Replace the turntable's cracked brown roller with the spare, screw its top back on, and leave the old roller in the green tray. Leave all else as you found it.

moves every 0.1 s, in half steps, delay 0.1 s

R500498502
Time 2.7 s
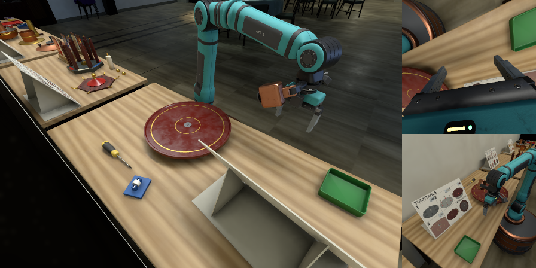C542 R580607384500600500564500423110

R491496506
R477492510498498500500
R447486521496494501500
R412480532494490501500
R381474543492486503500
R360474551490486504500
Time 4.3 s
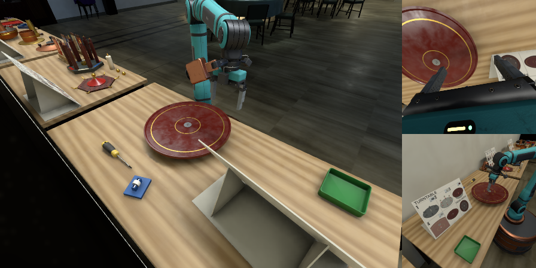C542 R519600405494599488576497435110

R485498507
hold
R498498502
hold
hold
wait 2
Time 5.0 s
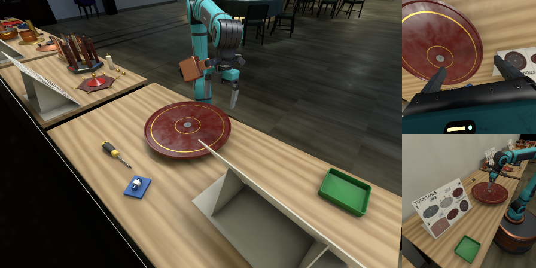C542 R515600407492599487576498435110

hold
hold
R501496504
R503496504
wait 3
R484502503500494500500
R464506502502486498500
R425514500505474495500
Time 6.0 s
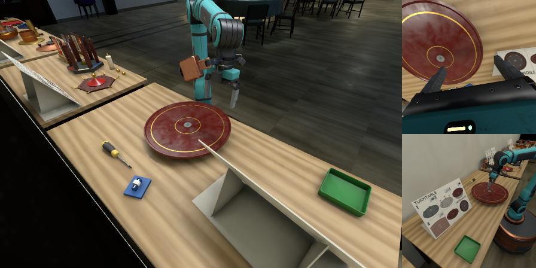C542 R515599407492599487576498435110

R392522499507464491460
R368528497506456489460
R356530497504452487460
R351530496500448488500
R347530494498446486500
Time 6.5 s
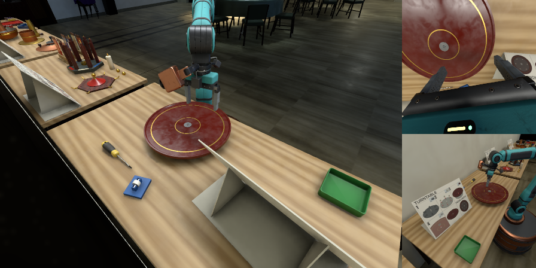C542 R496604406501600490589495454110

R343530495492444487460
R339532494488444488475
R337532492482442489500
R335532492478440489500
R332532491474438492500
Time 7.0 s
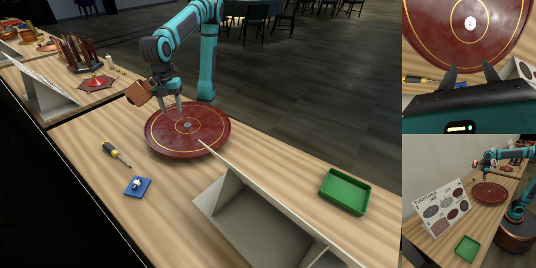C542 R466610405514598488598484490055

R332532491471438495500
R332532489465436498500
R334534490462436500500
R336532490458436503500
R340530489459438507500
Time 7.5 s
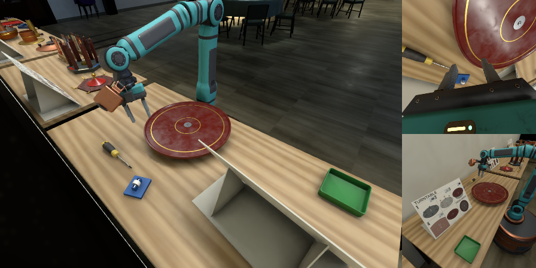C542 R434616403526594478592482534055

R363526492463448508500
R396520495471460509500
R435512498481476507500
R467504499
hold
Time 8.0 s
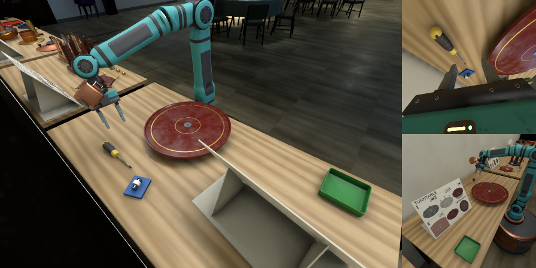C542 R409622402532589466576497565055

R498498498498498502500
R500498500
hold
hold
B494499500
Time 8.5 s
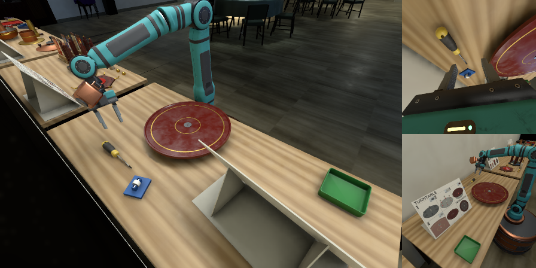C542 R408622402531588465575500566055

B483497500
B473496500
B472496500
B483497500
hold
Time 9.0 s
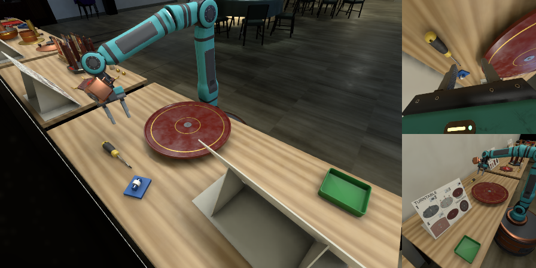C542 R415621409531588465575500566055

hold
hold
hold
hold
hold
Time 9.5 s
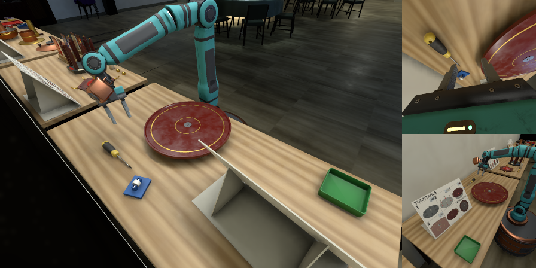C542 R414622409531588465575500566055

hold
R495502493
R485510482
R467522459
R450534439
R439542425
R437544421
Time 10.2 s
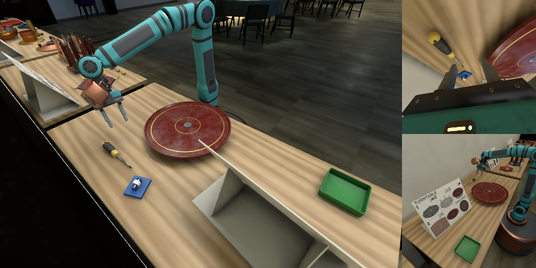C542 R410624405531588465575500566055

R447536434
R462526451
R477514473
R490506487
hold
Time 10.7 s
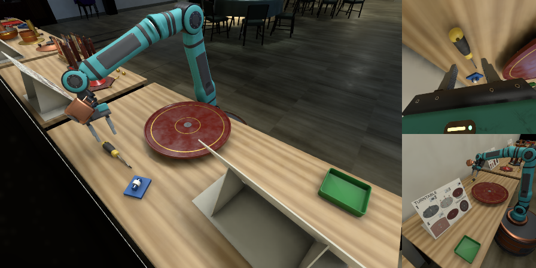C542 R400631393531588465575500566055

R498500498
hold
hold
hold
hold
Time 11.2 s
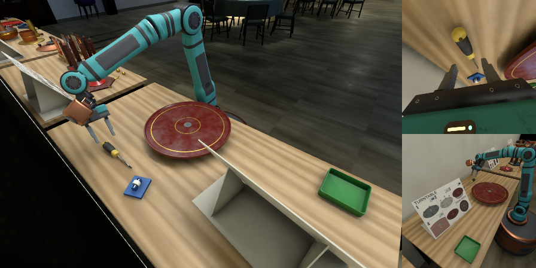C542 R399632392531588465575500566055

hold
R502506502
R502516502498502498500
R500536500498504498500
R500554500497506496500
R498566498497506496500
R500570498495508497500
